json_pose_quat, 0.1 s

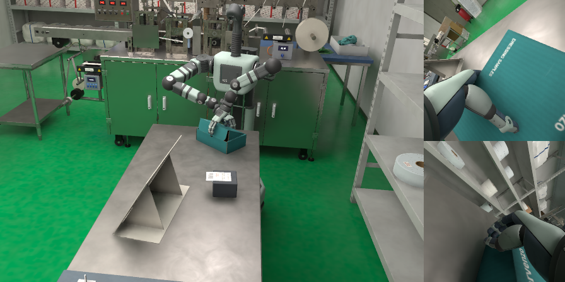R 347 102 848, 14 34 -93, 33 87 37, 8, tips 12 29 105, 17 50 105, 3 49 105, -11 50 102. L 481 65 897, -11 6 -99, -86 50 13, 81, tips 12 17 100, 18 -95 100, 4 -95 102, -10 -95 100. Base. Camera 2385 793 1814, -83 -33 -44, -39 92 3
{"right": {"position": [0.347, 0.102, 0.848], "rotation": [0.037, 0.178, 0.966, 0.185], "gripper": 0.008, "thumb": [0.012, 0.029, 0.105], "index": [0.017, 0.050, 0.105], "middle": [0.003, 0.049, 0.105], "ring": [-0.011, 0.050, 0.102]}, "left": {"position": [0.481, 0.065, 0.897], "rotation": [0.033, 0.496, -0.866, -0.056], "gripper": 0.081, "thumb": [0.012, 0.017, 0.100], "index": [0.018, -0.095, 0.100], "middle": [0.004, -0.095, 0.102], "ring": [-0.010, -0.095, 0.100]}, "base": [0.000, 0.000, 0.000]}

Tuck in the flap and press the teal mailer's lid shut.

{"right": {"position": [0.349, 0.101, 0.848], "rotation": [0.037, 0.182, 0.965, 0.184], "middle": [0.003, 0.050, 0.105]}, "left": {"position": [0.478, 0.066, 0.889], "rotation": [0.018, 0.497, -0.867, -0.031], "thumb": [0.013, 0.014, 0.101], "index": [0.019, -0.091, 0.102], "middle": [0.003, -0.094, 0.102]}}
